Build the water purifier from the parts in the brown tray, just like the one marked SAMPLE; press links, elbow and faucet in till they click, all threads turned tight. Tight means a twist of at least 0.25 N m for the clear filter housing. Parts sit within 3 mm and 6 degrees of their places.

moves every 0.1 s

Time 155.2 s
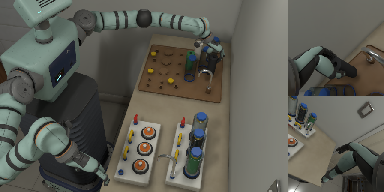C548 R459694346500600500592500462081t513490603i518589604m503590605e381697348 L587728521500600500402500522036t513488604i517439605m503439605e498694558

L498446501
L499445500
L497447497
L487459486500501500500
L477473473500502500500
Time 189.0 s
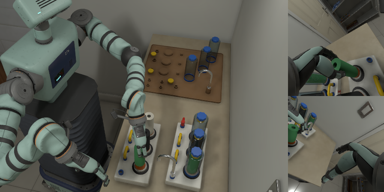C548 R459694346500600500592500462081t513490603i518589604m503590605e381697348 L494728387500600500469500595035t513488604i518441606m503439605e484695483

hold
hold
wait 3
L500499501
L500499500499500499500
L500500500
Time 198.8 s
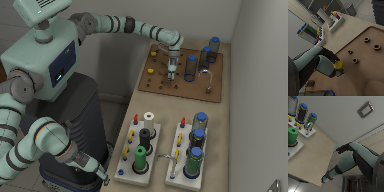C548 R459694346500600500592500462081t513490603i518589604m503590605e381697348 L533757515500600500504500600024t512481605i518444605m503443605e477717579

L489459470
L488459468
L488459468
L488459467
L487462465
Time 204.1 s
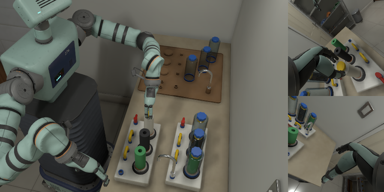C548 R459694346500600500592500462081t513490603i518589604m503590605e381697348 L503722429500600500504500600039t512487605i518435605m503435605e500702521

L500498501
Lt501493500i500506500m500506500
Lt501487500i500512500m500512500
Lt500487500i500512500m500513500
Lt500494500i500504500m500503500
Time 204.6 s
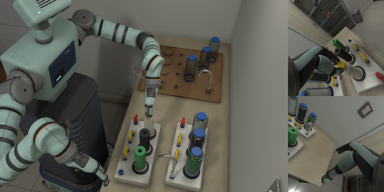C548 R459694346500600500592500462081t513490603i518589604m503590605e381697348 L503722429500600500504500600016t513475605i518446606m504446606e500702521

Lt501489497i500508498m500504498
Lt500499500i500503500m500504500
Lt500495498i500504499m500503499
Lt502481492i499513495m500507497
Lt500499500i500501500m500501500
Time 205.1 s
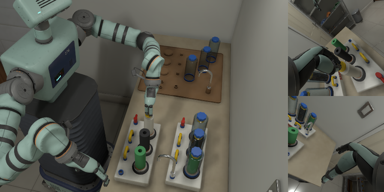C548 R459694346500600500592500462081t513490603i518589604m503590605e381697348 L503722429500600500504500600001t513466602i517454604m504451604e500702521

Lt501489496i500507497m500505498
Lt499508503i500496502m500498502
Lt500497499i500503499m500501500
L499501502t500507503i500496502m500497502
L499505502
L499508501t500506502
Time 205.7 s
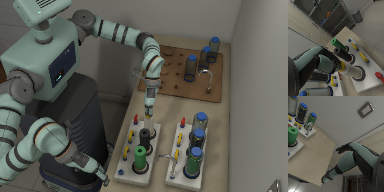C548 R459694346500600500592500462081t513490603i518589604m503590605e381697348 L503723429500600500504500600002t513467604i518453605m504452605e500703521

L499511501
L500513501t500504501i500497501
L501516502i500496501
L501516502t500504501m500496502
Lt500505501i500495501
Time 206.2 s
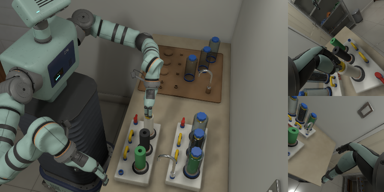C548 R459694346500600500592500462081t513490603i518589604m503590605e381697348 L503725430500600499504501600003t513469604i517453605m504452605e499705522

hold
Lt500506502i501495501
Lm499496502
Lt501500500i500499500m500499500
Lt501494498i500505499m500502499
L501512501t502487495i499509497m500505498
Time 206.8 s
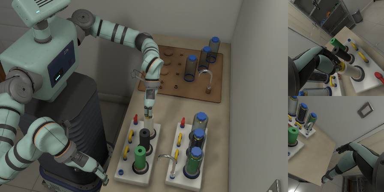C548 R459694346500600500592500462081t513490603i518589604m503590605e382697348 L503725430500600499504501600004t512468603i518451604m504451604e499705521

L501506501t503481492i499513495m500506498
L501497504t502489495i500507497m500502499
L501486508t501505501i500494501m500490502
L500482519t500523504i500481503m500483503e502494512
L499487537500499500500t500528504i501477502m500481502e502499530
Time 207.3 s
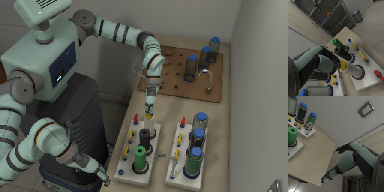C548 R460695346500600500592501462081t513490603i518589604m503590605e381697348 L504722433500600500504500600007t513468602i518449604m503447605e500702524

L500493550500498500500i500483501m500484501e501502544
L501497554500498500500
L502499555500497500500
L502499555
L502499556501498501500
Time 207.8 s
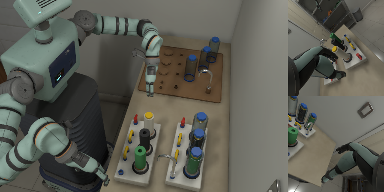C548 R459694346500600500592500462081t513490603i518589604m503590605e381697348 L505720461501600499499501600045t513490605i518432605m503431606e498703552

L502499556501497501500
L501499556e477496549
L501499555501498500500e473495547
L502502555501497500500e469492546
L502506555500497501500e465492544
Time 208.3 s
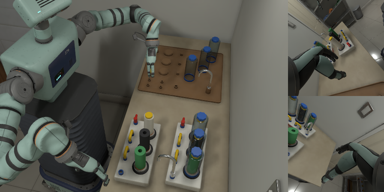C548 R459694346500600500592500462081t513490603i518589604m503590605e381697348 L506720488501600500495500600045t513490605i518432605m503431606e484699580

L502512553500498501500
L502519550501498500500
L501526547501498500500
L501532544501498500500e465512521
L501536542501498500500e468519515
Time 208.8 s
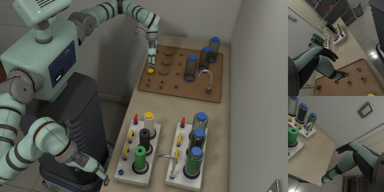C548 R459694346500600500592500462081t513490603i518589604m503590605e381697348 L507733517500600499490501600045t513490605i518432605m503431606e463700598

L501537540501498500500e469521512
L501538538501498500500
L501538537501498500500
L500536529
L500530516
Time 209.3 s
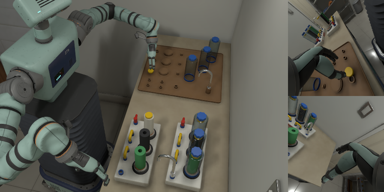C548 R459694346500600500592500462081t513490603i518589604m503590605e381697348 L508753536500600500487500599045t513490605i518432605m503431606e448711602

L500520507
hold
L499501500
hold
hold
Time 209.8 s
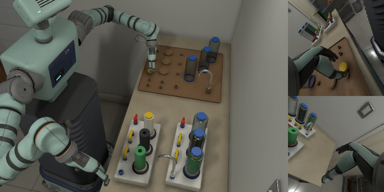C548 R459694346500600500592500462081t513490603i518589604m503590605e381697348 L508759538500600500487500599045t513490605i518432605m503431606e447714601

hold
hold
L499498500
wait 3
L498505500
L498511500
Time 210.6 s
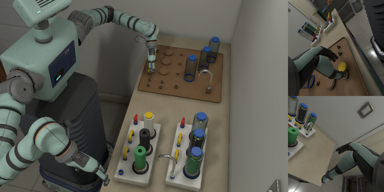C548 R459694346500600500592500462081t513490603i518589604m503590605e381697348 L507761538500600500487500599045t513490605i518432605m503431606e447715601

L499513500
L499512500
L499507500
hold
hold
Lt500496500i500503500m500503500
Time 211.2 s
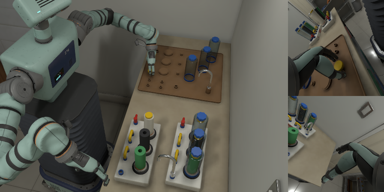C548 R459694346500600500592500462081t513490603i518589604m503590605e381697348 L507765538500600500487500599046t513490605i518432605m503431606e446718600

Lt500494500i500505500m500505500
Li500505500m500505500
Lt500495500i500505500m500505500
L499499500t499495500i500505500m500506500
Li500505500m500506500
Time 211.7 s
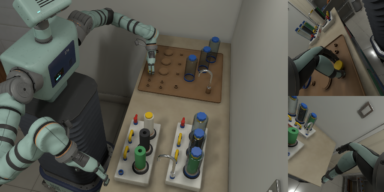C548 R459694346500600500592500462081t513490603i518589604m503590605e381697348 L507765538500600500487500599034t513487605i518440605m503440606e446718600

Lt499499500i500505500m500506500
Li500505500m500506500
Li500505500m500506500
Li500505500m500506500
Li500505500m500506500
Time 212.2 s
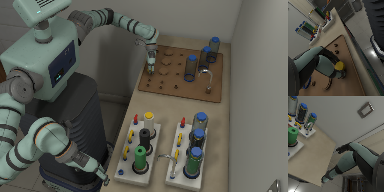C548 R459694346500600500592500462081t513490603i518589604m503590605e381697348 L507765538500600500487500599028t513488605i518446606m503448606e446718600

Lt500494499i500502499m500502499
Lt500487498i500504498m500502498
Lt501481496i500508497m500504497
L499498500t501481496
L499488498t500480496i499509497m500505498
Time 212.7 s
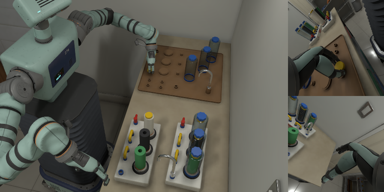C548 R459694346500600500592500462081t513490603i518589604m503590605e381697348 L507765538500600500487500599025t514486605i518447605m503448605e446718600

L500477495t500481496e505491502
L499468484t500487498i499507498m501504499
L497463472
L496460465m501505498
L497460463t500485497i500509497
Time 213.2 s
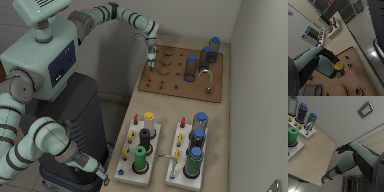C548 R459694346500600500592500462081t513490603i518589604m503590605e381697348 L507748527500600501487499599025t513485605i517447605m504447606e454709600

L497460463t501483497i500510497m500506498
L496461463t501482496m500506497
L496461461e533486483
L497463460m500507497e535489478
L497468457e537493472
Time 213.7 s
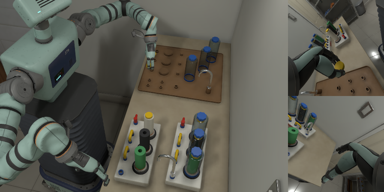C548 R459694346500600500592500462081t513490603i518589604m503590605e381697348 L505726503500600501487499599024t513485604i518447605m503448605e472698592

L496473453e538499465
L496480450e538504458
L496487448
L496494446
L495497445
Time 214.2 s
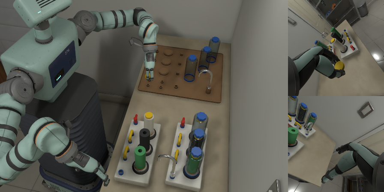C548 R459694346500600500592500462081t513490603i518589604m503590605e381697348 L503719475500600501487499599024t513485604i518447605m503448605e492699569

L495498446
L495498446e517508446
L495499446
L495499446
L495499446
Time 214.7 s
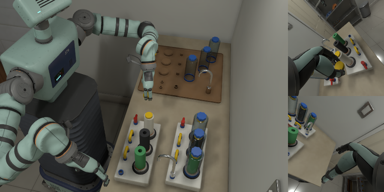C548 R459694346500600500592500462081t513490603i518589604m503590605e381697348 L501719445500600501487499599024t513485604i518447605m503448605e501700540

L495499446
L496499447
L496499447e493501447
L495500448
L495502452
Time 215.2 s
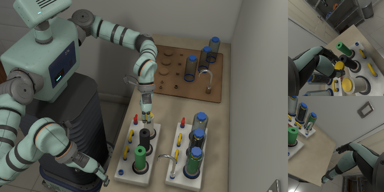C548 R459695346500600500592500462081t513490603i518589604m503590605e381697348 L499719416500600501487499599024t513485604i518447605m503448605e499698511

L496509466
L498515483
L499511494
Lt501485497m501506498
L499499501499499500500t500488498i499508497m501505498
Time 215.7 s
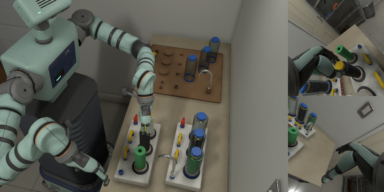C548 R459694346500600500592500462081t513490603i518589604m503590605e381697348 L499724408500600500487500599025t513485604i518447605m503447605e495700502

hold
hold
Lt501487498
hold
hold
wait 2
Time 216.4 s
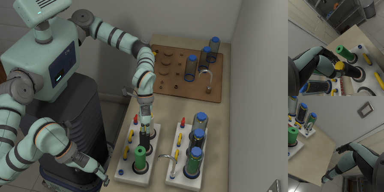C548 R459694346500600500592500462081t513490603i518589604m503590605e381697348 L499724408500600500486500599025t513485605i517447605m504448605e495700502

L500498503
hold
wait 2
L499499501
L500500500
L500500499
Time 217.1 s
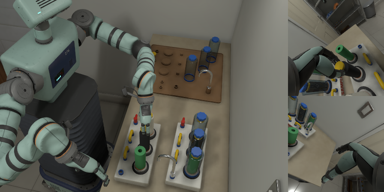C548 R459694346500600500592500462081t513490603i518589604m503590605e381697348 L499724408500600500486500599025t513485605i517447605m504448605e495700502

L500500499
hold
L499500501
L499502502
L499503502
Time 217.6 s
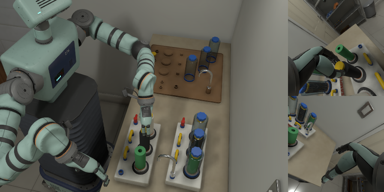C548 R459694346500600500592500462081t513490603i518589604m503590605e381697348 L499725407500600500486500599025t513485605i517447605m504448605e495701502

L499502501
hold
Lt501485497
Lt501483497i500509498
Lt501487498i500507498m500504499
L499499502t500496499i500503499m500501499
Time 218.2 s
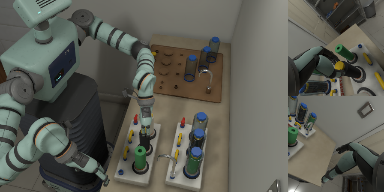C548 R459694346500600500592500462081t513490603i518589604m503590605e381697348 L499726407500600500486500599025t513485605i518447605m504448605e495701501

Lt500501500i499500500m500499500
Lt500501500i499499500m500499500
L499498501t500502500i500498500m500498500
L499494502t500502500i500497500m500497500
L499490502t500505500i500492500m500493500
L499489504t500503500i500491500m500490500
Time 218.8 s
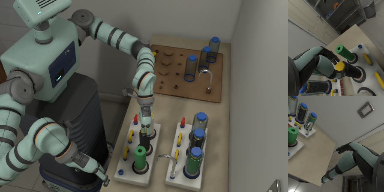C548 R459694346500600500592500462081t513490603i518589604m503590605e381697348 L499724407500600500487500599033t513489605i517443605m504443605e495700502

L498491506t500499500
Lt500496500i500496500
hold
Lt500495500i500503500m500503500
Lt500491500i500509500m500509500
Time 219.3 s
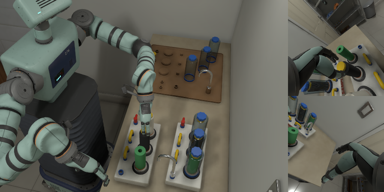C548 R459694346500600500592500462081t513490603i518589604m503590605e381697348 L499722409500600500486500599038t513487605i517436605m504436605e495699502

Lt500487500i500512500m500512500
L499498502t500488500i500511500m500511500
Lt500493500i500505500m500505500
Lt500496500i500504500m500504500
Lt500496498i500503499
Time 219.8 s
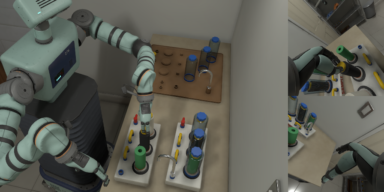C548 R459694346500600500592500462081t513490603i518589604m503590605e381697348 L499722409500600500486500599012t513474605i517449605m504449605e496699502

Lt501484494i500511496m500506498
Lt500496499i500502499m500501499
L499502501t501490497i500506498m500503498
L499506501t501491497i500506498m500503499
L500509502t502484492i499511495m500506497
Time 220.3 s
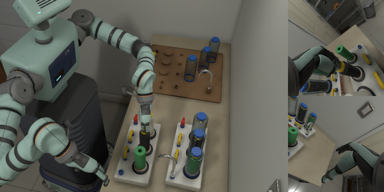C548 R459694346500600500592500462081t513490603i518589604m503590605e381697348 L498723408500600500486500599000t513463602i518455603m504454603e495700502

L500511502t499508503i500495502m500496502
L500513502m500493504
L501514502t500512504i501495502m500492505
L501515503t499512503m500492504
Lt500512503m500492504
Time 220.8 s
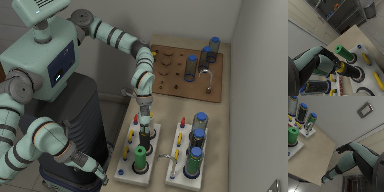C548 R458694346500600500592500462081t513490603i518589604m503590605e381697348 L498725408500600498487502599000t513464602i518453604m504454603e495701503

L502514502t500513504i500495502
Lt499513504m499492504
Lt499513504i500494502m499492504
Lt499513503i501493502m499492504
Lt499514503
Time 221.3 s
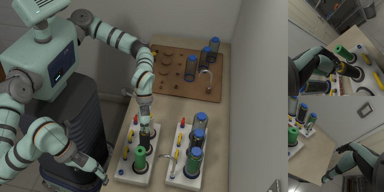C548 R459694346500600500592500462081t513490603i518589604m503590605e382697348 L498725409500600499487501599003t513468604i517452605m503451605e495701503

Lt499514503i501494502
hold
Lt499513502
Li499500500m500494503
Lt499513502i499504499
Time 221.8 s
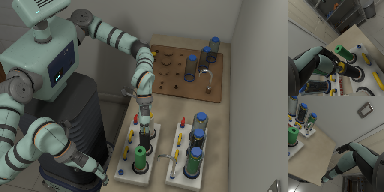C548 R459694346500600500592500462081t513490603i518589604m503590605e382697348 L498725408500600499487501599010t513471604i518446607m503450605e495701502

L502510502
L502504503t499514502i500501499m500491503
L502495504t499521501i500494499m500484502
L501486508t499520499i500487499m500477501
L502484524t500510498i500483499m500478498
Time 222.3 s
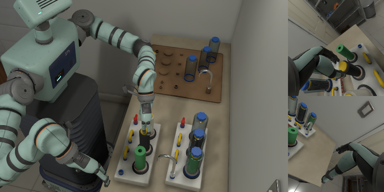C548 R460695345500600500592501462081t513490603i518589604m503590605e381697348 L499723410500600500486500599037t512489606i518443605m503436607e496699503

L503489542t501502499i500488500m500493498
L505495552t501498500m500502499
L507498555
L508499555m500503500e504507548
L508499555t500499500
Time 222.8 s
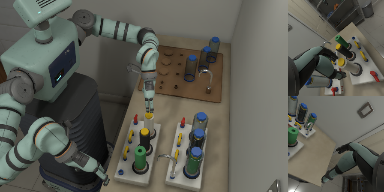C548 R459694346500600500592500462081t513490603i518589604m503590605e381697348 L503720439500600499486501599047t513491605i518432605m504431606e501701528

L507499555
L507499555
L507499555
L507499556e486500549
L507500555
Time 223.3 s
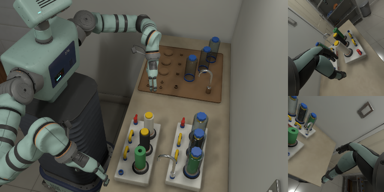C548 R459694346500600500592500462081t513490603i518589604m503590605e381697348 L507720465500600499486501599046t513490605i518432605m504431605e497702557

L508500555
L507499555
L506499555
L505499555e470492540
L505499555
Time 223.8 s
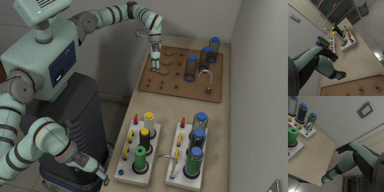C548 R459694346500600500592500462081t513490603i518589604m503590605e381697348 L511720498500600499486501599046t513490605i518432605m504431605e482697583

L504500556
L503500556
L502499556e465489526
L501499555e466497522
L500502555e468506518
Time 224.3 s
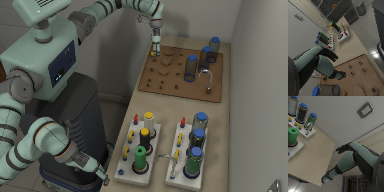C548 R459694346500600500592500462081t513490603i518589604m503590605e381697348 L512720528500600499487501599046t513490605i518432605m504431605e462692599

L499506554
L499514552
L499522549
L499529545
L499534542
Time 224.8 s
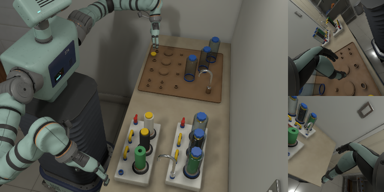C548 R459694346500600500592500462081t513490603i518589604m503590605e381697348 L512732554500600499487501599046t513490605i518432605m504431605e447702605

L500537541
L500538540
L500538538
L499538535
L499534524
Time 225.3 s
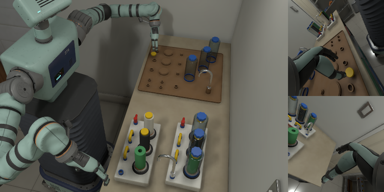C548 R459694346500600500592500462081t513490603i518589604m503590605e381697348 L513753574500600499487501599046t513490605i518432605m504431605e441713604

L499528512e499518493
L499516505e500514494
L499505501e500505498
hold
hold
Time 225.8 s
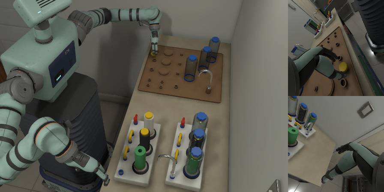C548 R459694346500600500592500462081t513490603i518589604m503590605e381697348 L513759575500600500487500599046t513490605i518432605m504431605e440718602

hold
hold
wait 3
L498505499
L498511499
L499513499
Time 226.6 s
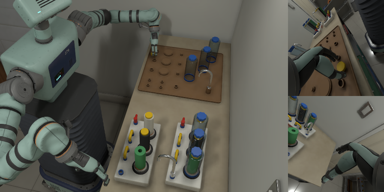C548 R459694346500600500592500462081t513490603i518589604m503590605e381697348 L512762575500600500486500599046t513490605i518432605m504431605e440719601

L499512499
L499506500
L499501500
L499499500
Lt500495500i500505500m500505500
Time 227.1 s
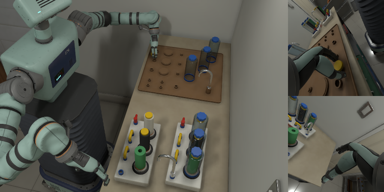C548 R459694346500600500592500462081t513490603i518589604m503590605e381697348 L512765575500600500487500599046t513490605i518432605m504431605e440722600

hold
Li500505500m500505500
Lt500496500i500505500m500506500
Lt500496500i500505500m500505500
Lt500496500i500505500m500506500
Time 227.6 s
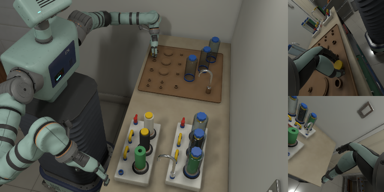C548 R459694346500600500592500462081t513490603i518589604m503590605e381697348 L512765575500600500487500599032t513484605i518439605m504439606e440722600

Lt500495500i500505500m500506500
Lt500495500i500505500m500506500
Lt500498500i500501500m500501500
Lt500492498i500504499m500502498
Lt501485496i500507498m500504498
Lt501482495i500510497m500506497
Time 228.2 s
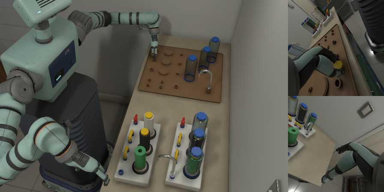C548 R459694346500600500592500462081t513490603i518589604m503590605e381697348 L512765575500600500487500599025t513481605i518443605m503442605e440722600

L499494500t501484496
L499486500t501484496i499511497m500508498
L499476500
L499466500
L499459500
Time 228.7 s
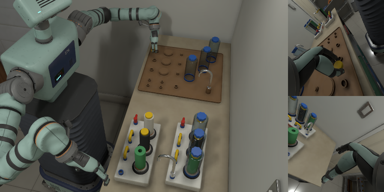C548 R459694346500600500592500462081t513490603i518589604m503590605e381697348 L512756575500600500486500599024t513481604i518444605m503443606e440716603

L499455500
L499454500
L499456500
L499462500
L499471500
